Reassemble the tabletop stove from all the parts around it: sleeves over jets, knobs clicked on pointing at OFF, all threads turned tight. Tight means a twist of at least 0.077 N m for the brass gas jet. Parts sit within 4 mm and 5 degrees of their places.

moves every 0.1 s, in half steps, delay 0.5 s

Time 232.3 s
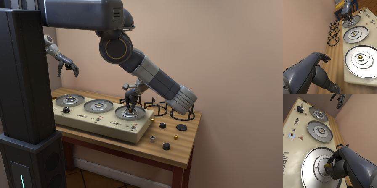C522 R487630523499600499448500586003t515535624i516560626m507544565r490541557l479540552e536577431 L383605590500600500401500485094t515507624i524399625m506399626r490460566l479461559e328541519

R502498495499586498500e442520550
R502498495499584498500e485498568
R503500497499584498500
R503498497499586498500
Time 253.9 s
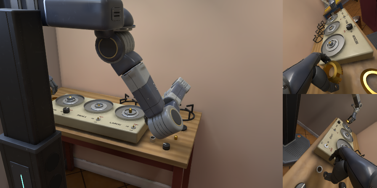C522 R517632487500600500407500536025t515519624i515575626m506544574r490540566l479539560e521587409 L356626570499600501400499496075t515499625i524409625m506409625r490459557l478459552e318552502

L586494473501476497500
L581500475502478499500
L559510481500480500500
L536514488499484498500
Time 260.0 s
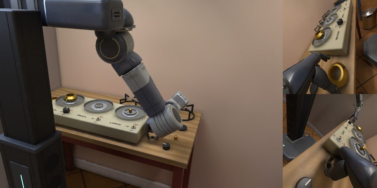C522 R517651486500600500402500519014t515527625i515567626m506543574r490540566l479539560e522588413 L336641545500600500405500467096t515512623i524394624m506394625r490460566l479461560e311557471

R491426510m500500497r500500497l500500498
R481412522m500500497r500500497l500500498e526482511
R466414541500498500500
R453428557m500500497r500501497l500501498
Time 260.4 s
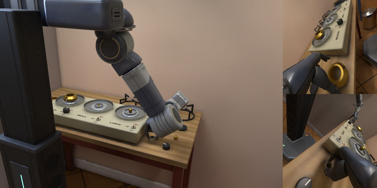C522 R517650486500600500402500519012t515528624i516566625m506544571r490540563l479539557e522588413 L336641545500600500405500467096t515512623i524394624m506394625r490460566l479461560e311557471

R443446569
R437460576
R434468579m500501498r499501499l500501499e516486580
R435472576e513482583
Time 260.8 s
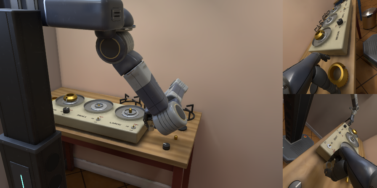C522 R514634489501600500402500519012t515528624i515566625m507544567r490540559l479539554e525585413 L336641545500600500405500467096t515512623i524394624m506394625r490460566l479461560e311557471

R440480572e505484580
R448488565r500501499l500501499e497488570
R462500547e493494550
R478510526e493500526
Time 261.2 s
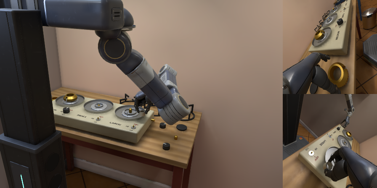C522 R501622505500600500402500518012t515528624i515566625m507544565r491541557l479540552e530583427 L336641545500600500405500467096t515512623i524394624m506394625r490460566l479461560e311557471

R491510510e495502508
hold
hold
hold
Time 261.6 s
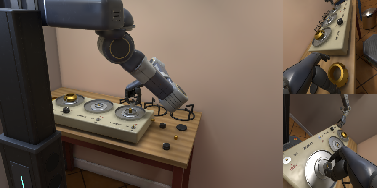C522 R489619521500600500402501518012t515528624i515566625m507545563r490542556l478542551e531579444 L336641545500600500405500467096t515512623i524394624m506394625r490460566l479461560e311557471

R502510495
R503520492
R504524494
R503524497
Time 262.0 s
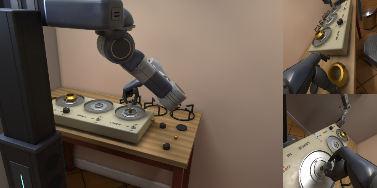C522 R487621523500600500402500518012t515528624i515566625m507545563r490542556l478542551e530579448 L336641545500600500405500467096t515512623i524394624m506394625r490460566l479461560e311557471

R501524497
R500522496
R501518497
R501514497
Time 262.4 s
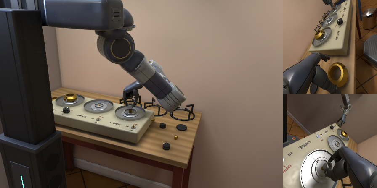C522 R487623523500600500402500518012t515528624i515566625m507545563r490542556l478542551e530580447 L336641545500600500405500467096t515512623i524394624m506394625r490460566l479461560e311557471

R501508497
hold
hold
R501498497t500508498i501491498r500501500 L501510497
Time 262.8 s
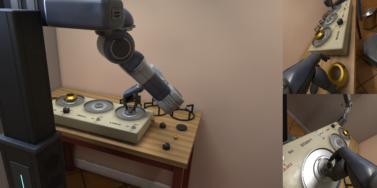C522 R487629522500600500402500518012t515528624i515566625m507545563r490542556l478542551e528582446 L336641545500600500405500467096t515512623i524394624m506394625r490460566l479461560e311557471

R501496497502500499500t500503499i500497499 L501520497
Rt500499500i500501500r500499500 L501526497
R500492496t500498500i500502500r500499500 L501526497503500501500
R500474496500502500500t500497500i500503500 L501524497
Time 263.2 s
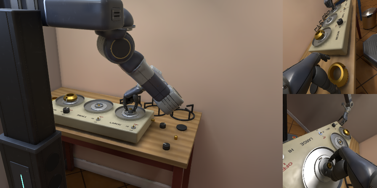C522 R487630522500600500402500518012t515528624i515566625m507545563r490542556l478542551e528582446 L336641545500600500405500467096t515512623i524394624m506394625r490460566l479461560e311557471

R507458497500504500500t500496500i500504500e516484502 L500524496
R539464496500514500500t500488500i500512500m500499505r500500503l500498504 L501520497
R573480493500524500500t500481500i500519500m500498507r500499503l500499503 L501516497
R590500493500530500500t500482500i500517500m500498508r500499507l501498506
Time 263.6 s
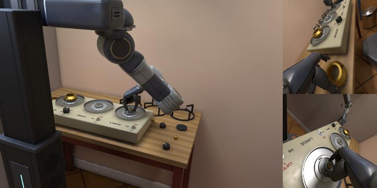C522 R487630522501600501402500518015t515527624i515568625m507545563r490542556l478542551e528582446 L336646545500600500405500467096t515512623i524394624m506394625r490460566l479461560e312559472

R593514492500530500500t500488500m500500506l500500503
R591520491500530500500m500501504l500500503e505500468
R591520493500530500500r500500502l500500502e506498472
R591522493500530500500r500500502e505498479 L499500498
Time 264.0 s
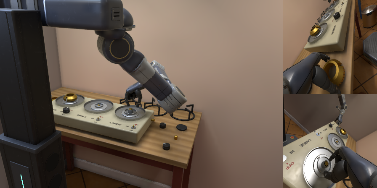C522 R493623522501600501403501526026t515519624i515576625m507544566r490542558l478541553e530580445 L336651545500600501405500467096t515512623i524394624m506394625r490460566l479461560e314563472

R591522493500530500500r500500502e504498481
R590522493502530499500l501500501e504496488
R590520493502530499500m500500501e505496492
R591522493500530500500
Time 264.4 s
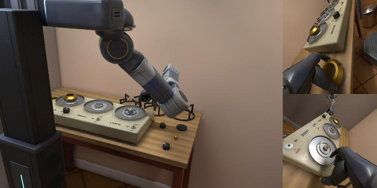C522 R510625521501600500410500544047t515504624i515590625m507543573r490541563l478540557e531581436 L336652545500600501405500467096t515512623i524394624m506394625r490460566l479461560e314564472

R591524493499530498500l500499501
R588526494499530498500
R581530494502528499500
R560534494502524499500
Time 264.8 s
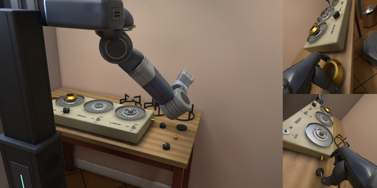C522 R530630520500600500423500564048t515503624i515590625m507544574r490541565l478540558e532581432 L336652545500600501405500467096t515512623i524394624m506394625r490460566l479461560e314564473

R536530495499520498500
R516518498499512498500
hold
R499500498
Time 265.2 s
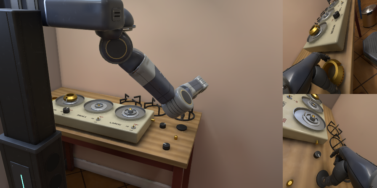C522 R552636519500600500441500581048t515503624i515590625m507544574r490541566l479539560e533579432 L336652545500600501405500467096t515512623i524394624m506394625r490460566l479461560e314564473

hold
Lt500496501i499507501m500504500
Li499508501m500505500
Li500507501m500505500
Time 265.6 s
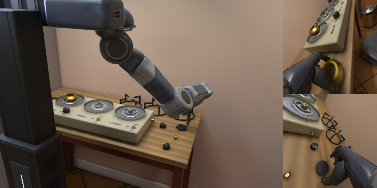C522 R559642518501600500452500588048t515503624i515590625m507544574r490541566l479539560e533580434 L336652545500600501405500467096t515512623i524394624m506394625r490460566l479461560e314564472

Lt500494500i500505500m500505500
Lt500494500i500505500m500505500
Lt500498500i500499500m500505500
Lt500501500i500499500m501505500
Lm501505500
Lt500491501i500504500m500502500
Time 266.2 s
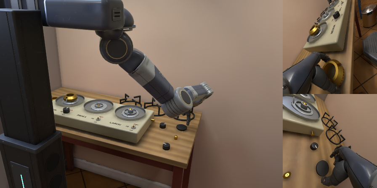C522 R559642518501600500452500587048t515503624i515590625m507544574r490541566l479539560e533580434 L336652545500600501405500467093t515508624i524402625m506398625r490460566l479461560e314564472

Lt500481502i499508501m500504500r500500498l500500498
Lt500474502i499511501m499508500r500500497
Li499512502m500511500l500500497
Lt501477501i499513502r500500497
L499496498m500512500r500500497l501500498
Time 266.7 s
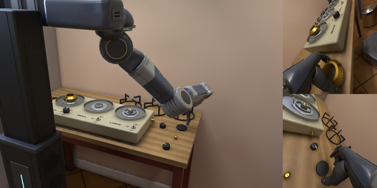C522 R559642518501600500452500587048t515503624i515590625m507544574r490541566l479539560e533580434 L336652545500600501405500467089t515507624i524402625m506404625r490460566l479461560e314564472

L499490498i499513501l501499498e493488505
L501470497500502500500r500500497l501499498
L502448499500506500500
L504422499500510500500r500500497l500500498
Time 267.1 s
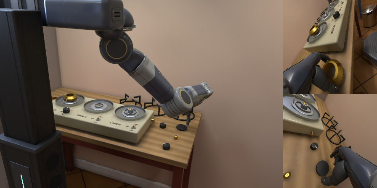C522 R559642518501600500452500587048t515503624i515590625m507544574r490541566l479539560e533580434 L336652545500600501405500467085t515503624i524403625m506403625r490460564l479460557e314564472

L514404497500512500500e478446493
L536402493500512500500r499499498l500500498e479442491
L558412488500512500500e485452495
L582438485500512500500e491466504
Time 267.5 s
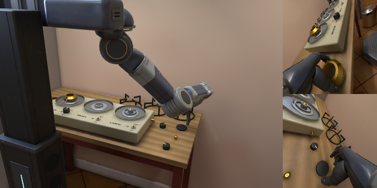C522 R559642518501600500452500587048t515503624i515590625m507544574r490541566l479539560e533580434 L336649545500600501405500468084t515503624i524404625m506404625r491460561l479460555e313561472

L599464485499512498500r500499499l500499499e496480517
L608482484499512498500e500492528
L608490484500512500500e503498535
L609494484500512500500r500499499e507504545
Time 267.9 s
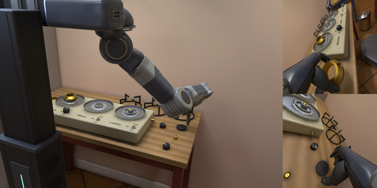C522 R559642518501600500452500587048t515503624i515590625m507544574r490541566l479539560e533580434 L340631544499600501403500476084t515503624i524404625m506404625r491460558l479460553e309551470

L611496481499512498500e508500555
L611496481501512497500e514500563
L609494482502512499500e518500570
L609494482500512500500e526504578
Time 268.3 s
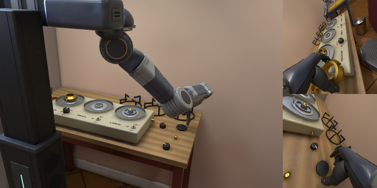C522 R559642518501600500452500587048t515503624i515590625m507544574r490541566l479539560e533580434 L360621541499600501401500485084t515503624i524404625m506404625r490459557l478459552e307545473

L609494484500512500500e535506585
L609494484501512497500e544508586
L609494482501512497500e555508588
L607494482500510500500e564506589
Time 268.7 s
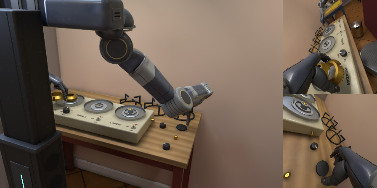C522 R559642518501600500452500587048t515503624i515590625m507544574r490541566l479539560e533580434 L384621538500600500400500494084t515503624i524404625m506404625r490458556l478458551e309545485

L607492482500510500500e575510585
L609494484501512497500e583514577
L609494484501512497500e592514572
L607494482500512500500e598512565
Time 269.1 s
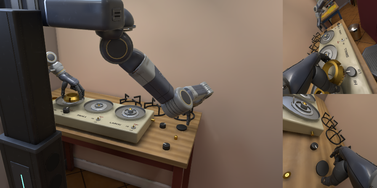C522 R559642518501600500452500587048t515503624i515590625m507544574r490541566l479539560e533580434 L405620535499600500400499502084t515503624i524404625m506404625r490458556l478458551e317546503

L607494482500512500500e601510555
L609494482501512497500t500478501r499499500e603508546
L607494482501512497500e608508536
L607494482502512499500e609508527
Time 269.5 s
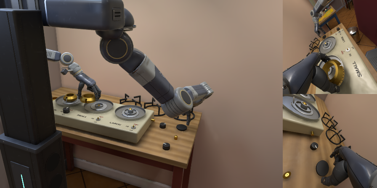C522 R559642518501600500452500587048t515503624i515590625m507544574r490541566l479539560e533580434 L432619531500600500401500512084t515503624i524404625m506404625r490458556l478458551e333548521

L605496483502512499500e610508518
L596502482499512498500e599510507
L582508485499512498500e589512498
L557514491501510497500
